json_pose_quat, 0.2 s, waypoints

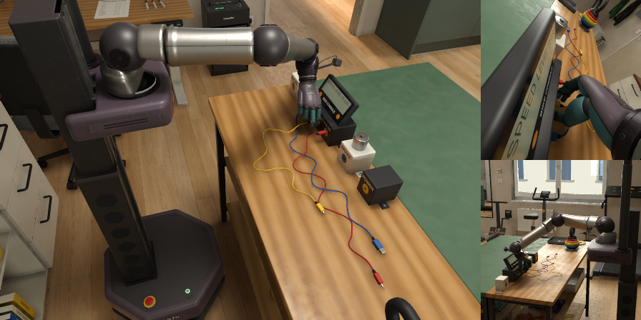R 623 6 49, 6 -1 -100, -24 -97 0, 26, tips 15 26 124, 24 67 126, 6 67 125, -10 40 66, -21 39 59. Base. Camera 103 -832 816, 21 67 -71, 96 -29 1
{"arm": {"position": [0.623, 0.006, 0.049], "rotation": [0.001, 0.992, -0.120, 0.028], "gripper": 0.026, "thumb": [0.015, 0.026, 0.124], "index": [0.024, 0.067, 0.126], "middle": [0.006, 0.067, 0.125], "ring": [-0.010, 0.040, 0.066], "little": [-0.021, 0.039, 0.059]}, "base": [0.000, 0.000, 0.000]}

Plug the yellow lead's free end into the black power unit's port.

{"arm": {"position": [0.613, -0.005, 0.072], "rotation": [0.002, 0.991, -0.133, 0.028], "middle": [0.006, 0.067, 0.126]}}
